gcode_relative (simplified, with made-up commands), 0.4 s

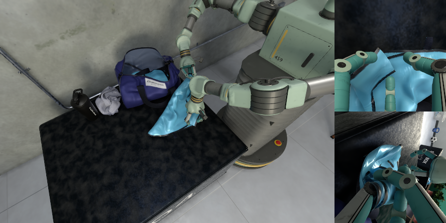R 354 -319 126, 26 72 -64, 60 40 69, 29, tips 0 16 136, 0 -21 136, 30 4 127. L 479 -135 72, 19 8 -98, 92 34 20, 50, tips 0 33 147, 29 -17 147, -29 -16 147. Camera 766 204 834, -22 -50 -83, -85 52 -9

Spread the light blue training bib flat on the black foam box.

T1 G91 G1 X0.1 Y-0.3 Z-0.1 A0.0 B0.0 C0.0 S46.4
T2 G91 G1 X-0.7 Y-9.4 Z-27.6 A-0.3 B-0.2 C1.5 S50.2
